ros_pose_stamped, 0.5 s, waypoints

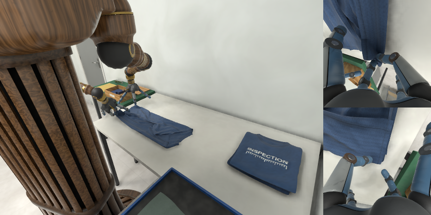R 764 127 66, -5 -4 -100, 83 55 -7, 45, tips 0 -33 179, 146 0 158, 0 32 179, -145 0 159. L 579 217 47, 52 -2 -86, -83 -24 -50, 0, tips 0 10 178, 116 0 177, -1 -9 180, -115 0 177. Base. Camera -422 -579 694, 83 31 -47, 31 -95 -8
right_pose: {position: {x: 0.7642, y: 0.1268, z: 0.0665}, orientation: {x: -0.474, y: -0.880, z: 0.029, w: 0.015}}
right_gripper: {position: 0.0454}
right_thumb: {thumb_x: 0.0000, thumb_y: -0.0327, thumb_z: 0.1789}
right_index: {index_x: 0.1456, index_y: 0.0000, index_z: 0.1579}
right_middle: {middle_x: 0.0004, middle_y: 0.0324, middle_z: 0.1791}
right_ring: {ring_x: -0.1448, ring_y: 0.0000, ring_z: 0.1587}
left_pose: {position: {x: 0.5790, y: 0.2166, z: 0.0470}, orientation: {x: -0.757, y: 0.595, z: -0.216, w: 0.160}}
left_gripper: {position: 0.0000}
left_thumb: {thumb_x: 0.0000, thumb_y: 0.0104, thumb_z: 0.1782}
left_index: {index_x: 0.1157, index_y: 0.0000, index_z: 0.1772}
left_middle: {middle_x: -0.0009, middle_y: -0.0092, middle_z: 0.1804}
left_ring: {ring_x: -0.1151, ring_y: 0.0000, ring_z: 0.1771}
base: {forward: 0.0000, left: 0.0000, turn_left: 0.000}

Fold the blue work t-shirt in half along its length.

right_pose: {position: {x: 0.7532, y: 0.1442, z: 0.0515}, orientation: {x: -0.474, y: -0.880, z: 0.029, w: 0.015}}
right_gripper: {position: 0.0521}
right_thumb: {thumb_x: 0.0000, thumb_y: -0.0360, thumb_z: 0.1789}
right_index: {index_x: 0.1462, index_y: 0.0000, index_z: 0.1579}
right_middle: {middle_x: 0.0004, middle_y: 0.0359, middle_z: 0.1792}
right_ring: {ring_x: -0.1468, ring_y: 0.0000, ring_z: 0.1569}
left_pose: {position: {x: 0.5792, y: 0.2163, z: 0.0470}, orientation: {x: -0.757, y: 0.595, z: -0.216, w: 0.160}}
left_thumb: {thumb_x: 0.0000, thumb_y: -0.0120, thumb_z: 0.1631}
left_index: {index_x: 0.1155, index_y: 0.0000, index_z: 0.1773}
left_middle: {middle_x: -0.0002, middle_y: 0.0264, middle_z: 0.1528}
left_ring: {ring_x: -0.1155, ring_y: 0.0000, ring_z: 0.1773}
